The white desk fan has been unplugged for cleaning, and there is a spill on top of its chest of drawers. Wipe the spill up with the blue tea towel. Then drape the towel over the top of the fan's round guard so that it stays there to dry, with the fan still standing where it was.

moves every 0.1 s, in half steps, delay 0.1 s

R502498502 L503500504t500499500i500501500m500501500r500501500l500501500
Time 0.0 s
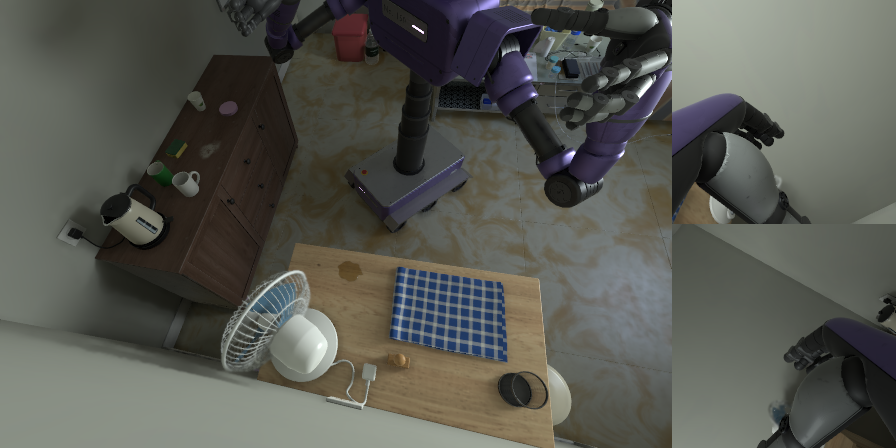C561 R438610499540483410409505458168t526482716i537682718m507683719r478684713l451681680e406725628 L592592384402484491492498600168t526518716i537318718m507317719r478316713l451319680e670720399

L497506496495502497500t500491501i500509501m500509500r500509500l500506504
L492516487488502490500t500488501i500515501m500512500r500512500l500508504
L483530474480504481500t500485501i500513500m500512500r500512500
R504498501 L476542466474506476500t500487500i500511500m500512500r500512500
L471548460469508471500t500488500i500512500m500512500r500512500l500501501
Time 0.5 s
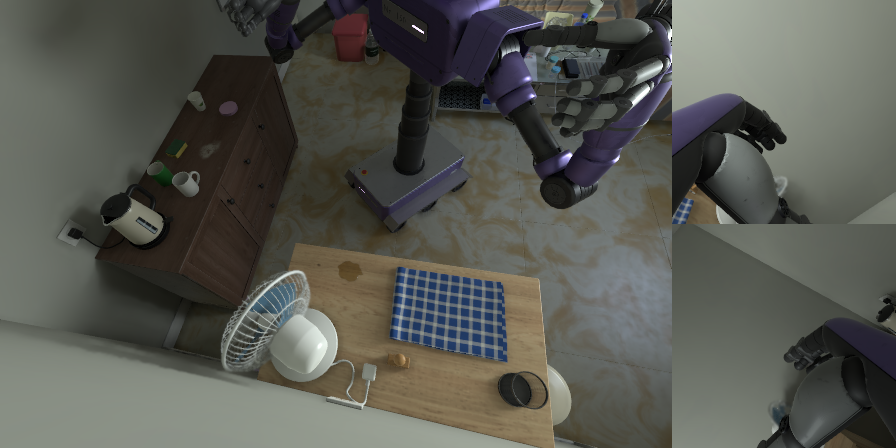C561 R438610499540483410409505458168t526482716i537682718m507683719r478684713l451681680e406725628 L588599380400497496496513599139t527500718i537336719m507333719r478332713l451328684e668726401

L466550459466508469500t500488500i500512500m500512500r500512500l500501501
L466550457466506469500t500487500i500511500m500512500r500512500l501504502
L466548459466506469500t500489500i500512500m500512500r500512500l501509504
L464544460466504469500t500490500i500512500m500512500r500512500l501510504
L463544460464504470500t500491500i500512500m500512500r500512500l500510504
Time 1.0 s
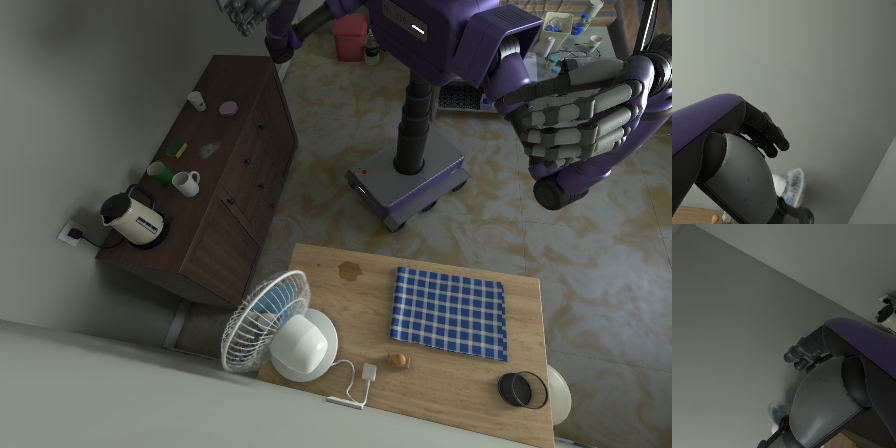C561 R438610499540483410409505458168t526482716i537682718m507683719r478684713l451681680e406724628 L579613370403525502512541590104t527483718i537355719m507352719r478351713l452335688e667731403

L463542460464504470500t500491500i500512500m500512500r500512500l500509503
L463542460466504469500t500491500i500512500m500512500r500512500l500513501
L463542462466504469500t500491500i500505500m500512500r500512500l500512500
L461544462464504470500t500491500i500505500m500505500r500505500l500510499
L459544463464504470500t500499500i500501500m499500500r500504500l500512500
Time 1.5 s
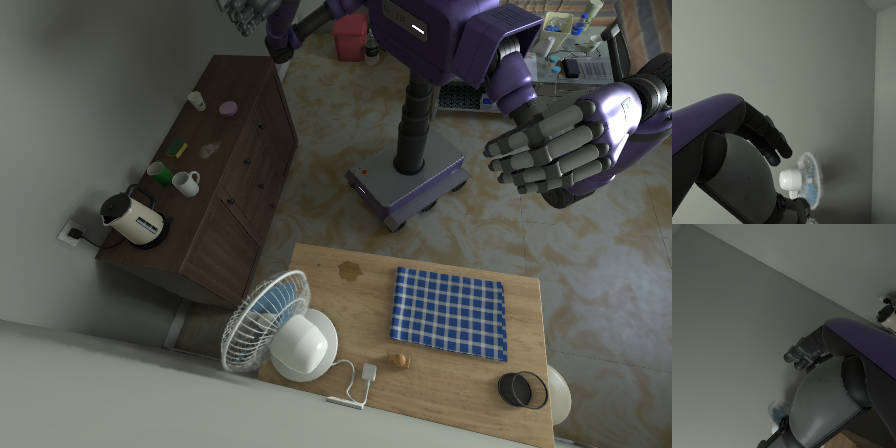C561 R438610499540483410409505458168t526482716i537682718m507683719r478684713l451681680e406725628 L569627358415553496535561571071t527469718i537371719m507371719r478371713l452354691e670727402

L459546463464504470500t500491499i500509499m500503499l500514500
L459548464464504470500t500498500i500502500m500503500l500503500e520470497
L462550466462506470500t500497500l500504500e520468497
L460554466462506470500t501486498i500506499m500504499
L459558464462506470500t500499500i500499500m500501500
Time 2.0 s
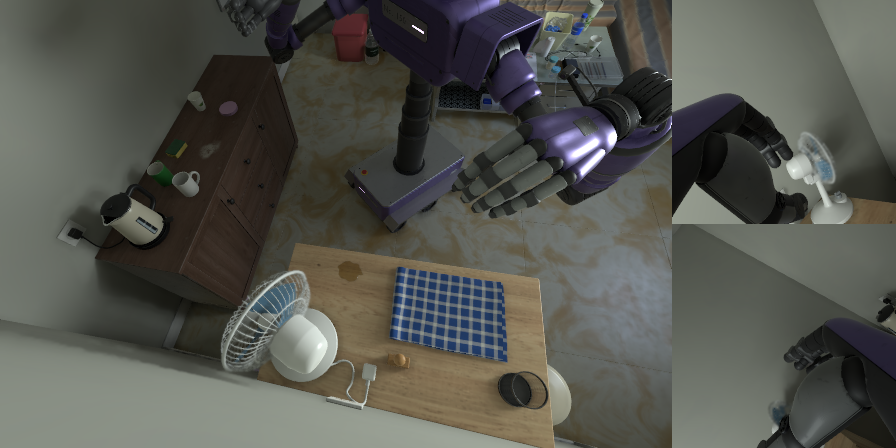C561 R438610499540483410409505458168t526482716i537682718m507683719r478684713l451681680e406725628 L557643346436574478562566542057t527459717i537377719m507375719r478373713l452368691e675718401

L459564464462506470500m500499500
L460568466464506470500t499508501
L458572469464506470500
L458576469462508470500
L458584469462508470500
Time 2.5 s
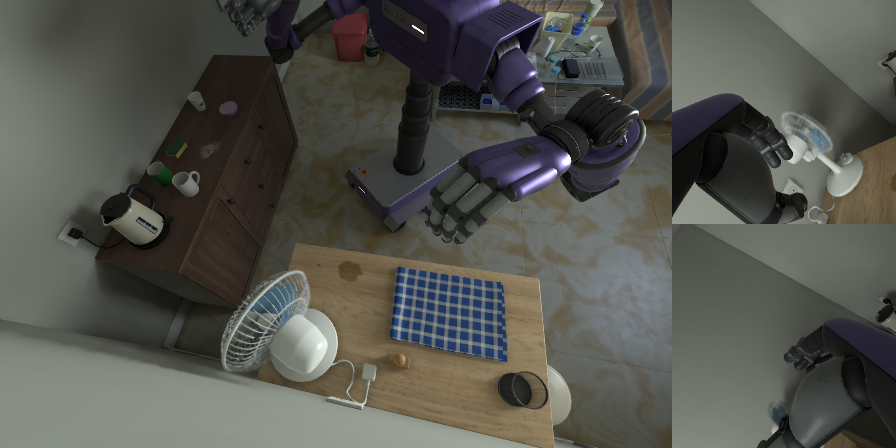C561 R438610499540483410409505458168t526482716i537682718m507683719r478684713l451681680e406724628 L546663335459579456584552516062t526462717i537375719m507374719r478373713l452369691e678713400

L460590466462508470500e514474500
L460596466462508470500
L460600468462510470500
L460602470464510470500
L462602470465510472500
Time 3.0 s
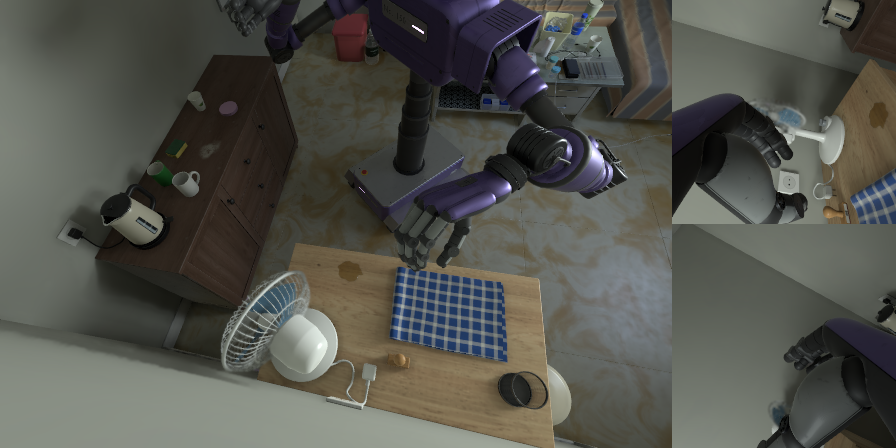C561 R438610499540483410409505458168t526482716i537682718m507683719r478684713l451681680e406724628 L536688323479570432597525496062t526462717i537374719m507374719r478373713l452369691e681708401

L470590477470510477500
L479570485477510484500
L491538493486508492500
L500514500
hold
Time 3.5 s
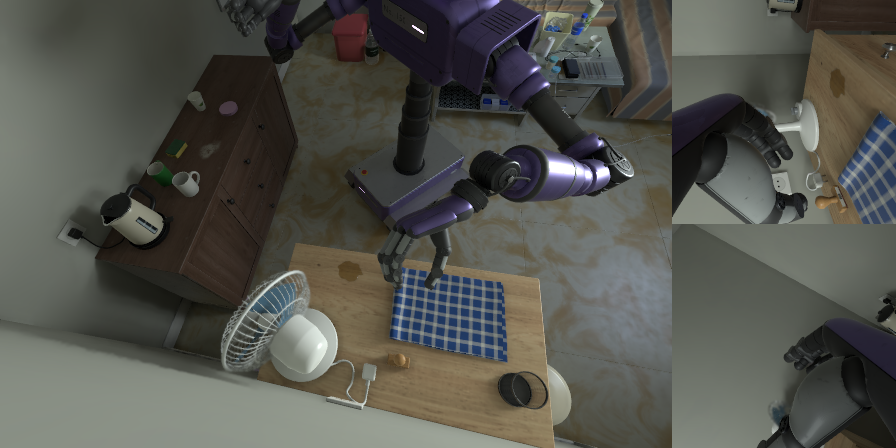C561 R438610499540483410409505458168t526482716i537682718m507683719r478684713l451681680e406724628 L531703318485560421599509488062t526462717i537374719m507374719r478373713l452369691e682707401

hold
hold
hold
L501496504
L501494506
